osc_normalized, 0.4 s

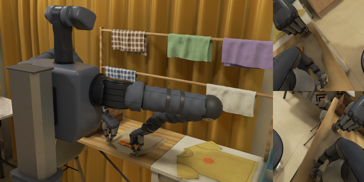R 340 -173 35, -7 0 -100, 11 99 -1, 0, tips 15 41 123, 16 56 124, 7 45 65, -10 43 58, -22 41 52. L 380 9 34, -6 1 -100, 15 99 0, 0, tips 15 -40 123, 16 -55 124, 7 -45 65, -10 -42 58, -22 -42 52. Base. Camera -715 -689 680, 86 43 -28, 46 -89 4

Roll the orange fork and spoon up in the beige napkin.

[0.080, -0.011, 0.063, 0.024, 0.203, 0.000, 1.00, 0.000, 0.000, 0.000, 0.000, 0.000, 0.000, 0.000, 0.000, 0.000, 0.000, 0.000, 0.000, 0.000, 0.000, 0.000, 0.062, 0.000, 0.053, 0.028, 0.188, -0.005, 1.00, 0.000, 0.000, 0.000, 0.000, 0.000, 0.000, 0.000, 0.000, 0.000, 0.000, 0.000, 0.000, 0.000, 0.000, 0.000, 0.000, 0.000, 0.000]
